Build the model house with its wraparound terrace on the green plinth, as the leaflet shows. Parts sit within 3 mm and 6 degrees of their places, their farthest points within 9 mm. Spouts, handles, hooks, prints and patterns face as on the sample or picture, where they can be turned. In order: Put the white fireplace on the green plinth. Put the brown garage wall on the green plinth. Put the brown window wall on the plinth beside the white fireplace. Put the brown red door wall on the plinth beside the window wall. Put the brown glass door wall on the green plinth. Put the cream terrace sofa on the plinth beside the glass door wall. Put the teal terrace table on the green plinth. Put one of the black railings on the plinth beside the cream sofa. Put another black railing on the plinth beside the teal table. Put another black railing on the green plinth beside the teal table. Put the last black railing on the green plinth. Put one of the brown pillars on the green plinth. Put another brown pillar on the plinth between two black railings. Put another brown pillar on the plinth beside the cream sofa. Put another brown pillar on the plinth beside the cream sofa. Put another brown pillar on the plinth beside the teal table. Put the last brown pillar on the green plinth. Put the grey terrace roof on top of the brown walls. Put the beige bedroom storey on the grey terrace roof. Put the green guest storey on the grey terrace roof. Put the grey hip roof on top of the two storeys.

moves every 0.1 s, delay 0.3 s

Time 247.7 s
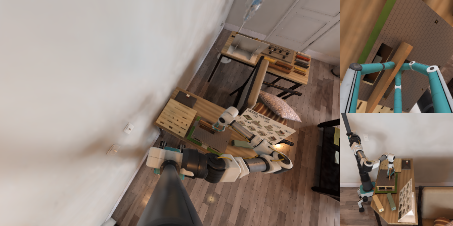C569 R606766313497599484452484414007t500488697i505508697m496508696e642671243

Rt500494500i507503500m493503500
Rt500488502i515505502m485505502
Ri515504503m485504503
Rt500494502i509502502
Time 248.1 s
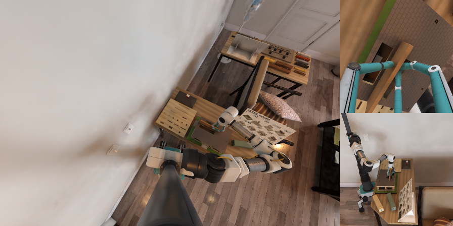C569 R606766313497599483452484414011t500486696i506509696m494509696e642671243

hold
Rm499500501
hold
hold
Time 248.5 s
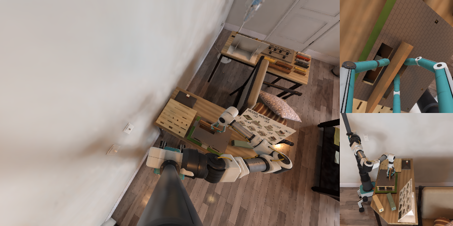C569 R606766313497599483452484414039t500474699i522513699m477513700e642671243

R497494497t500494500i506503500m495503500
R496489496t500488500i511506500m490506500
R496478496t500484500i514508500m486508500
R497470497t500484500i515508500m485508500
R498467498t500489500i511506500m489506500
R499470499t500494500
R499479499
